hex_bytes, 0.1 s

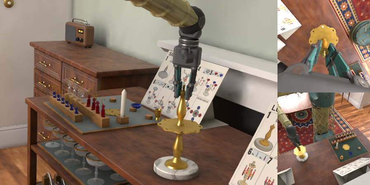R 171 379 1439, -1 100 0, -94 -1 33, 22. Base. Camera 657, 2 26 96, 100 -7 0

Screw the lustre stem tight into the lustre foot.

800800800800800800B15800800800
